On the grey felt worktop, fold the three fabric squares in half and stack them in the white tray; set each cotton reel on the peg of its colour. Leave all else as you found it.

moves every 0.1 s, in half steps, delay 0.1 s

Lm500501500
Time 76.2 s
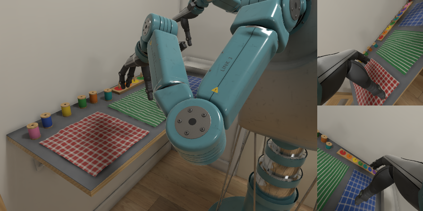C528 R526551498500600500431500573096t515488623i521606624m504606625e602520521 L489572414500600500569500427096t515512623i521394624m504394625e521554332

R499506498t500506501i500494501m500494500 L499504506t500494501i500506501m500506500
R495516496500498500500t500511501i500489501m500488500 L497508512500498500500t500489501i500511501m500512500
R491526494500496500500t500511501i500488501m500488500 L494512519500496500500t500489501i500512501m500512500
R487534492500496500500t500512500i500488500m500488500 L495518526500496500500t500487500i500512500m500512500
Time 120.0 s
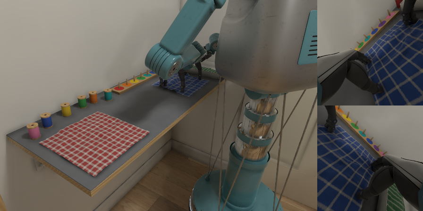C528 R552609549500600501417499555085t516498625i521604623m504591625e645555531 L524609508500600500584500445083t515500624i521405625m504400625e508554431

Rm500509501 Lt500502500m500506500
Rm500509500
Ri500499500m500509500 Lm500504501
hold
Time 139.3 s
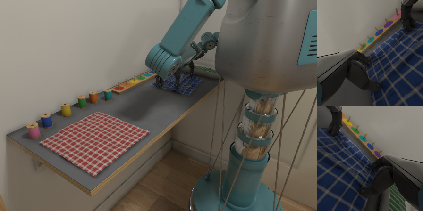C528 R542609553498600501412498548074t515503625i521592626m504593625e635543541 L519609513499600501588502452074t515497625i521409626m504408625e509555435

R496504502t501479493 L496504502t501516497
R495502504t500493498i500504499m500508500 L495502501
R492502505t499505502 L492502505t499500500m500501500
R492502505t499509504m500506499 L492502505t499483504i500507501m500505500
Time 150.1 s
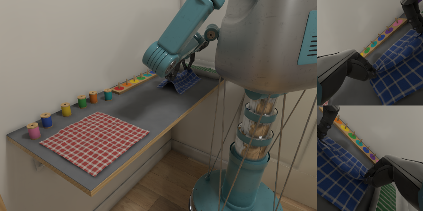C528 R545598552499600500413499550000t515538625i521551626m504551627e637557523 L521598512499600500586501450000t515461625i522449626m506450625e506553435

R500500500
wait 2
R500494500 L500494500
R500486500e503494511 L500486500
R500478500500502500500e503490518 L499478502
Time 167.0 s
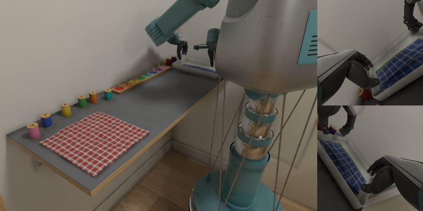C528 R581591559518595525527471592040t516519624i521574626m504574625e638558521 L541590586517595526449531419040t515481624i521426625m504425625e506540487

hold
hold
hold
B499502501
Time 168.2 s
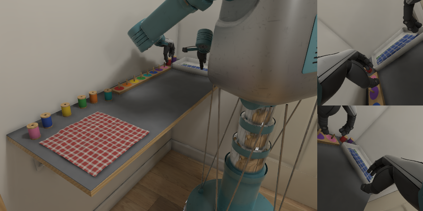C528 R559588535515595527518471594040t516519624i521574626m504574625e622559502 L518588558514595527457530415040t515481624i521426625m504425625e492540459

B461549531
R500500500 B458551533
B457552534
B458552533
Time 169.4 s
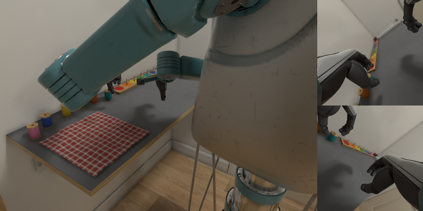C528 R509588445507595530492470595040t516519624i521574626m504574625e577559430 L462588456507595530481531407040t515481624i521426625m504425625e464540353

B489513509
B495507504
hold
hold
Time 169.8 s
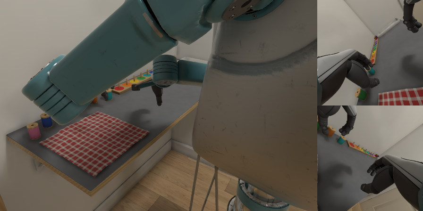C528 R506588437507595530490470595040t516519624i521574626m504574625e574559422 L459588447506595530483531406040t515481624i521426625m504425625e463540341

hold
hold
hold
hold
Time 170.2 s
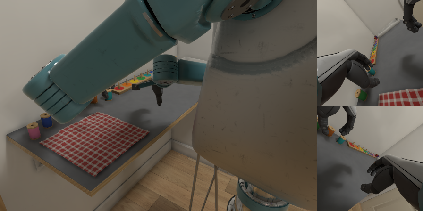C528 R506588438507595530490470595040t516519624i521574626m504574625e574559422 L459588448506595530483531406040t515481624i521426625m504425625e463540342

L499500498
R496498498500496500500 L496500491500496500500
R491498494497494500500e496494511 L490498480499492498500
R488498491497492500500e494492515 L484498472496488498500
R487498492497490500500e494492515 L480498467496486498500
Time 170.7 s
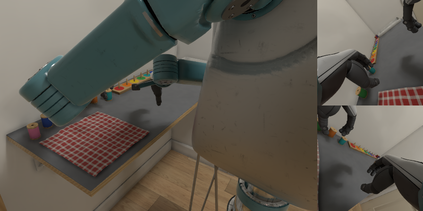C528 R504588437506595529487471595040t516519624i521574626m504574625e573558423 L458588445505595530487530405040t515481624i521426625m504425625e461539337

R486498491494486499500e494492515 L481498462496484498500
R482496489494486499500e492492516 L479498458496482498500
R479496488494484499500e488488517 L475498454494478499500
R476498488493482498500e487484522 L474498449493478498500
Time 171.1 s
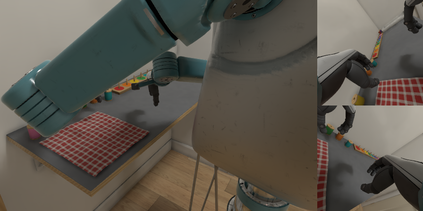C528 R501588434504596527478475594040t516519624i521574626m504574625e571556427 L453588436503596527500527404040t515481624i521426625m504425625e460540328

R475498486493482498500e484480525 L475498446493476498500
R472498486493480498500e484480525 L475500444493474498500
R470500487492480499500e484478525 L476500441493474498500
R469502488492478499500e484476525 L474502439492472496500
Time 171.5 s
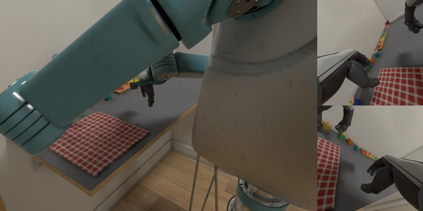C528 R496587432502597523466479592040t516519624i521574626m504574625e568553431 L448587426500597523516523404040t515481624i521426625m504425625e460540320

R467504490492478499500e484476525 L477504440492472496500
R466504491492478499500e482474523 L480506440492472496500
R464506489492478499500e482474523 L481508442493470498500
R466508491492476499500e484472522 L484508442493470498500
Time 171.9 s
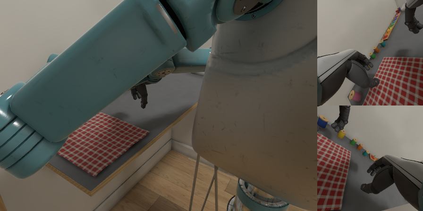C528 R488588429500598518451485586040t516519624i521574626m504574625e565547436 L443588412499598517537517408040t515481624i521426625m504425625e461540309

R465512494492476499500e486472521 L489512446490470497500
R465514496492478499500e484470519 L490514450490470497500
R466516495492478499500e485474516 L494516455492472496500
R468516497492478499500e490482510 L496518458493472498500
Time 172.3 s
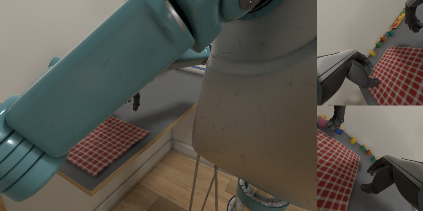C528 R481591427499599512437490577040t516519624i521574626m504574625e561541440 L440590400497599511557511418040t515481624i521426625m504425625e464540302

R470518500492478499500e494490505 L500520463493472498500
R472520503492480499500 L503522468493474498500
R475522504493482500500 L506522471493476498500
R475522504494482499500 L506522475493478498500
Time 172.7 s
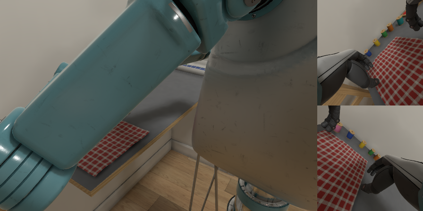C528 R473595427499600505424496565040t516519624i521574626m504574625e559538441 L440595391498600505574505433040t515481624i521426625m504425625e468543298

R480522503494484499500 L508522481493480498500
R484520505494486499500 L509522486494482499500
R490520503 L506522491497488500500
R494518499498496501500 L501520494
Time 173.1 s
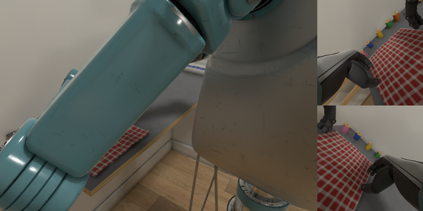C528 R470600428500600501417499556040t516519624i521574626m504574625e558538440 L442599387499600501583502444040t515481624i521426625m504425625e471546299

R499518498 L498518497
R501518502 L499516498
R500520500 L500520500
R500524500 L500524500
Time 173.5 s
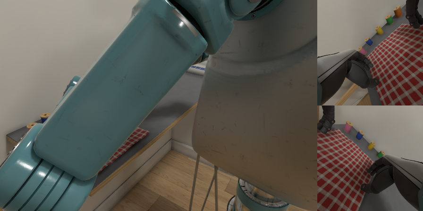C528 R469603427499600500416499555040t516519624i521574626m504574625e558539439 L442603386499600501584501445040t515481624i521426625m504425625e472547299

R500522500 L501524502
R500520500 L501520502
R500516500 L500514500
R500510500 L500510500
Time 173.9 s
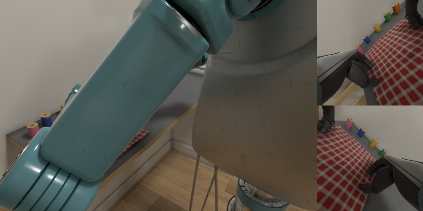C528 R469608428499600500416499555040t516519624i521574626m504574625e557540436 L442608386499600501584501445040t515481624i521426625m504425625e474549300

R500504500 L500506500
hold
R500504500
hold
Rt500503500i500497500m500497500 Lt500497500i500503500m500503500
R503504500t500505500i500494500m500495500 L502504499t500495500i500505500m500505500
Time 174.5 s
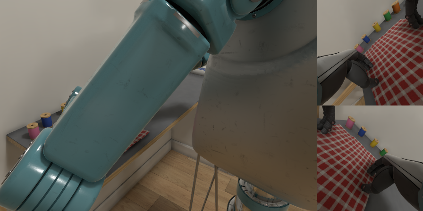C528 R469609427499600500416499555040t515519624i521574626m504574625e557540436 L442609386499600501584501445040t515481624i521426625m504425625e474549300

R504504499 L503504498i500505500m500505500
R506504498t500505500i500494500m500495500 L505504496t501495500i500505500m500505500
R506504498t500505500i500494500m500495500 L505504496t501495500i500505500m500505500
R506504498t500505500i500494500m500495500 L505504496t501495500i500505500m500505500
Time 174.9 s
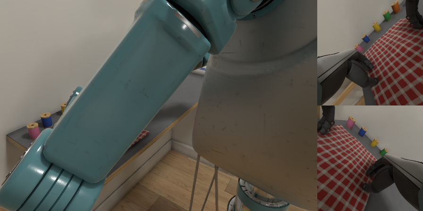C528 R470609427499600500416499555031t515523624i521568626m504569625e558541436 L442609386499600501584501445032t514477624i521431625m504431625e474549300

R506504498t501505500i500494500m500495500 L505504496i500506500m500505500
Rt500505500i500493500m500495500 L505504496t501495500i500506500m500505500
R504504499t500505500i500493500m500495500 L503504498t500495500i500506500m500505500
R506506498t500506500i500493499m500495500 L503504498i500506500m500505500
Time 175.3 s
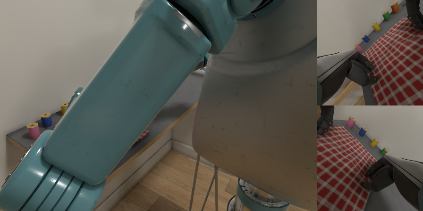C528 R470609426499600500416499555021t515527625i521562626m504563625e558541436 L443609385499600501584501445021t515473624i521438626m504437625e474549299

R508506497t500506500i500491499m500495500 L505504496t501495500i500506500m500505500
R509506496t500506500i500496499m500495500 L504504495t501494500i500507500m500505500
R508506497t500506500m500495500 L505504494t501494500i500508499m500505500
R506506498t500505500m500495500 L508506494t500495500i500503499m500505500
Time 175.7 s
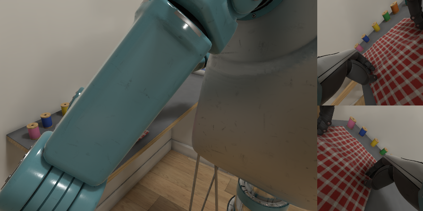C528 R471609426499600500416499555007t515533625i521555626m504557625e559542437 L444609385499600501584502445011t515468625i522441627m504443625e475549298

R506506498t500505500m500494500 L506506495t500495500m500505500
Rt501505500m500494500 L505504496t500495500m500506500
Rt501505500m500494500 Lt500494500m500506500
R501506502t501507500m500499499 Lt500494499m500506499
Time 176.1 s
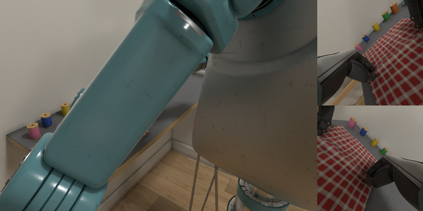C528 R472609425499600500416499555001t515538625i521556626m504552626e560542437 L445609384499600501584502445002t515463625i522443626m504448626e475549298

Rt500508499 Lt500493499
Rt500505499i500499500m500497499 Lt500492499
Rt502515493i499490496m501492497
Rt504528486i499481492m501487494
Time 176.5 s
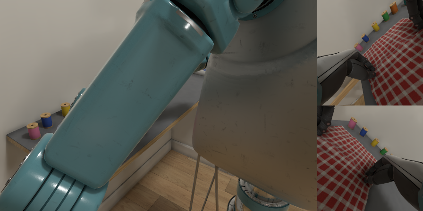C528 R472609425499600500416499555000t515541625i521557626m504552626e560542437 L445609384499600501584502445000t515459625i522444626m504453626e475549297

Rt505537479i498476488m502485492 Lt501485494i499511496m501505497
Lt503472486i498519491m501510494
Ri494479489 Lt505464478i498525487m502513492
Lt505466480i498523488
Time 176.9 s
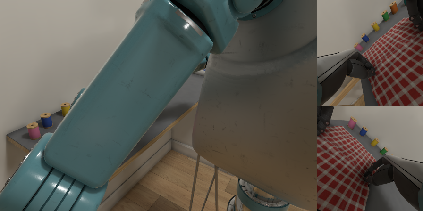C528 R472609425499600500416499555000t516544624i523553625m503547625e560542437 L445609384499600501584501445000t515455624i521447625m505454625e475549297

Ri497478488 Lm500512493
Lt505468481
L500504503m502509494
Ri498477488
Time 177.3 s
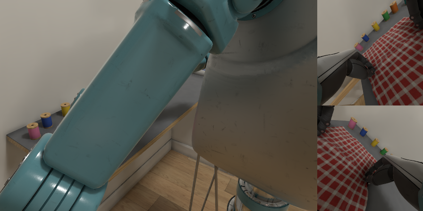C528 R472609425499600500416499555000t516545624i521554625m503547625e560542437 L445609384499600501584502445000t514452623i522448625m504456623e475549298

L501504502
hold
hold
hold
hold
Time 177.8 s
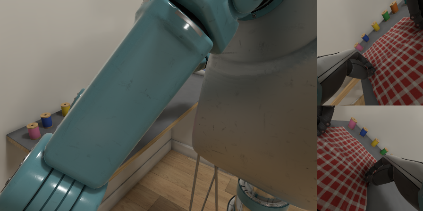C528 R472609425499600500416499555000t516545624i521554625m503545624e560542437 L445609384499600501584502445000t514452623i522448625m504456623e475549298

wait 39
R502502503 L501498502
R502500503e498494507 L501490502
R501496504 L500484500
R501492504 L500482500
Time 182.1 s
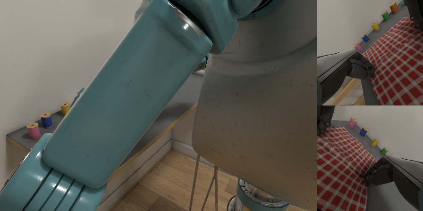C528 R472609425499600500416499555000t515545624i521554625m503544624e560542438 L445609384499600501584501445000t514452623i522448625m504456623e475549297

R501494502
hold
Lt502487494i499510496m501499499
Lt502492496i499507498m500498500
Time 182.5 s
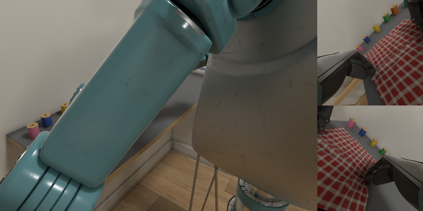C528 R473608425499600500416499555000t514547623i521554625m504543623e560541439 L445606384499600501584501445000t514452623i522448625m504456623e474548297

L500500500t501495497i499504498m500497500
Lt500497498i499504499m499498501
L500498500t499502500i500501500m499496502
Lt499502500
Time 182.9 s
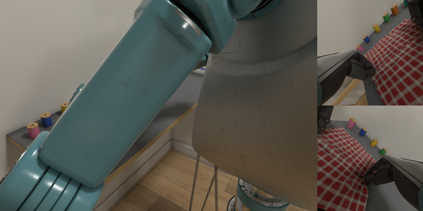C528 R473608425499600500416499555000t514547623i521554625m504543623e560541439 L445606384499600501584501445000t515453623i522446626m504454623e474548297

hold
hold
R500496500 L498498501t499505501i500499500m500494502
R500492500 L497494502t499517502i501488501m499484503
R500490500 L498496504t499530501i501474501m499475502
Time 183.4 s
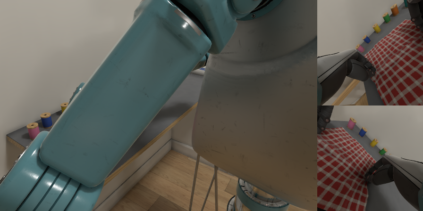C528 R473607425499600500416499555000t514547623i521554625m504543623e560541439 L445606384499600501584501445000t515455623i522445626m503451625e474548297

R500490500 L498500504t500531500i500477500m500472501
R500492500 L497500502i499482499m501482499
R500492500 L497500502t500510500m501489499
R500490500 L497500502t500503500i499497499
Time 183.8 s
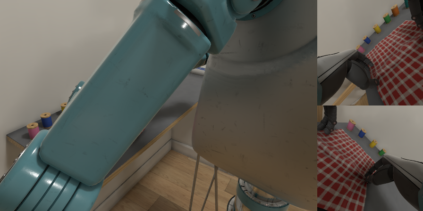C528 R473605425499600500416499555000t514547623i521554625m504543623e560540440 L444605385499600501584501445052t514487624i523420627m503422626e474548298

R500492500 L498500504
R500496500 L498500504
L497500502
L497500502t501499501i499501500
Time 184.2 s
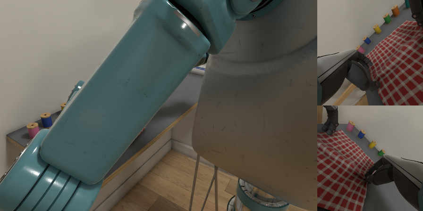C528 R473604425499600500416499555000t514547623i521554625m504543623e560540440 L444605385499600501584501445055t514489624i522418626m503419626e474548299

L497500502
L498500504m501500499
hold
R500500500 L498500501
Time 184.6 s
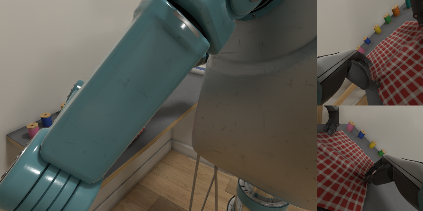C528 R473604425499600500416499555000t514547623i521554625m504543623e560540440 L443605386499600501584501445054t515488625i521419626m504419625e474549299

hold
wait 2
L505500504t500495500i500505500m500505501
L509498506
L506500505i500505500m500505500
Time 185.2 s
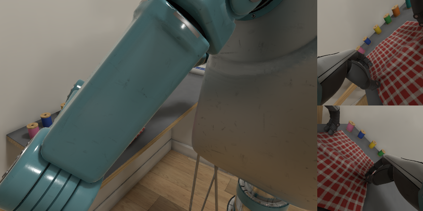C528 R472604425499600500416499555000t514547623i521554625m504543623e560540440 L443605386499600501584501445053t515487625i521420626m504419625e474549300

Lt500496500i500506500m500506500
L500504500t500496500
L500506500t500496500
L502510499t500497499i500503499m500502499
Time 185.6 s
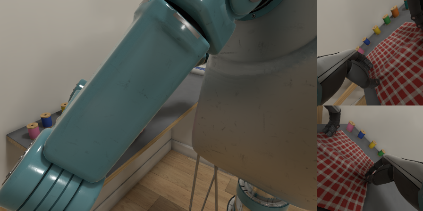C528 R472604425499600500416499555000t514547623i521554625m504543623e560540440 L444605387499600501584501445040t515482625i521427626m504427626e474549300

L502514499t500491498i500506498m500504498
L500514500t500499500i500499500m500500499
L500514500i500498500m500499500
L500510500t500503501m500498501
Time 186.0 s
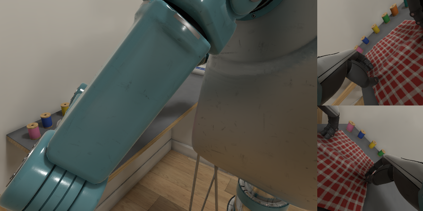C528 R473604425499600500416499555000t514547623i521554625m504543623e560540440 L444608387499600501584501445030t515475624i521432625m504430624e475550300

L500508500i500499500
hold
hold
hold
Lt500497500i500502500m500503500
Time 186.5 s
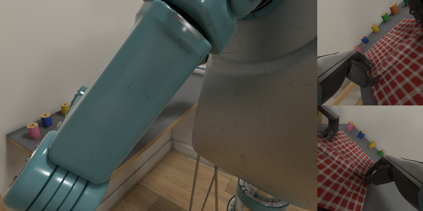C528 R473604425499600500416499555000t514547623i521554625m504543623e560540440 L444609387499600501584501445035t515478624i521428625m504428625e475551301

L503504498t500495500i500504500m500505500
Li500504500
L502506496t501495500i500504500m500505500
Lt501495500i500504500m500505500
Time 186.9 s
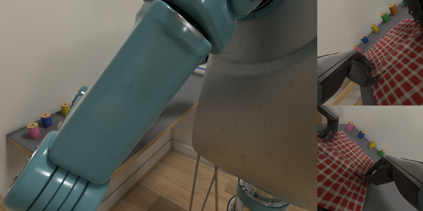C528 R473604425499600500416499555000t514547623i521554625m504543623e560540440 L445609387499600501584501445029t514476625i521432625m504433625e475551301

L500506497t501495500i500504500m500505500
L502506499t500494500i500504500m500505500
L503506498t500494500i500504500m500505500
Lt500498499i500504500m500505500
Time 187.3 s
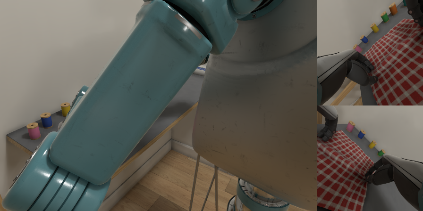C528 R473604425499600500416499555000t514547623i521554625m504543623e560540440 L445609386499600501584501445021t514473625i521436625m504438625e476551300

L500506497i500504500m500505500
L500506497i500504500m500505500e496496498
L500506497t501500500i500505500m500505500
Li500505500m500505500
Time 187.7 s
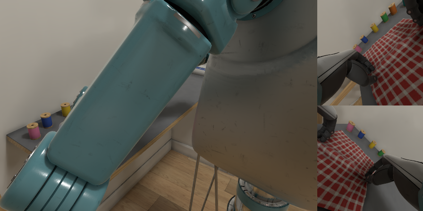C528 R473604425499600500416499555000t514547623i521554625m504543623e560540440 L446609386499600501583502445014t515472624i521442625m504444626e475550300

Li500505500m500506499
Li500505500m500500499
L503506498499500498500i500505500
Li500505499
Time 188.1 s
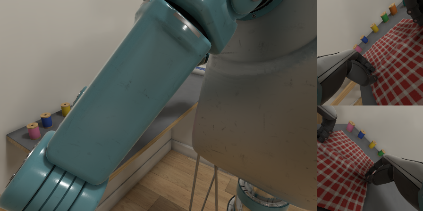C528 R473604425499600500416499555000t514547623i521554625m504543623e560540440 L446609386499600501583502445010t515471624i521446626m504447625e475550300

Li500506498
L503506498t501492498i500506497m500502499
Lt502478493i499512494m500507497
Lt504467486i498518490m500511495
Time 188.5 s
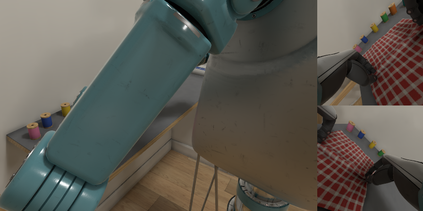C528 R473604425499600500416499555000t514547623i521554625m504543623e560540440 L446609386499600501583501445005t515469624i521453624m504446624e475550300

Lt504468485i498518490m500510495
Lt504470486i497519490
Lt505471486i497521489m501506497
Lt505470486
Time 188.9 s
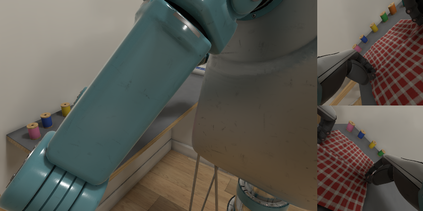C528 R473604425499600500416499555000t514547623i521554625m504543623e560540440 L446610386499600501583501445000t514462622i521453624m503453621e475550300

L499500498t506470485i497522488m501507497
L499496498t506470485m501508497
L499490498i496523487m501509497
L500484500t506470485
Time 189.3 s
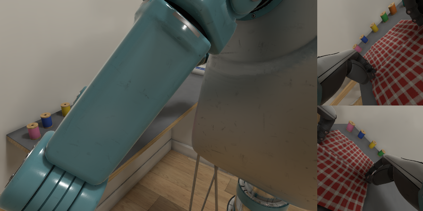C528 R472604425499600500416499555000t514547623i521554625m504543623e560540440 L446609386499600501583501445000t513461622i521454624m504453623e475550299

R500498500 L500480500t506469485m500510496
R500494500 L498476501m500510495
R501488502 L498472501t506468484
R501482502 L500468500m500511494
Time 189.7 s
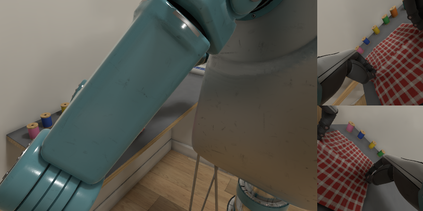C528 R472603425499600500416499555000t514547623i521554625m504543623e560540440 L446604386499600501583501445000t514460623i522454624m504453624e474549299

R500474500 L502466499
R500466500 L500460500
R500458500 L500456500t507468483m503511494
R498454501 L498454501
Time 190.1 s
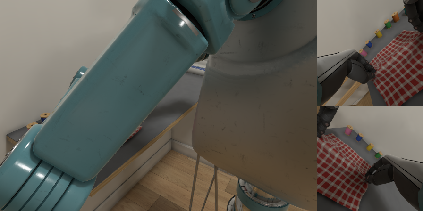C528 R473596425499600500416499555000t514547623i521554625m504543623e560539442 L446596386499600501584501445000t513460623i522454624m502453624e472547298

R500454500 L500452500
R500452500e494478515 L499452498
R500450500e492476516 L499452498
R500452500 L500452500
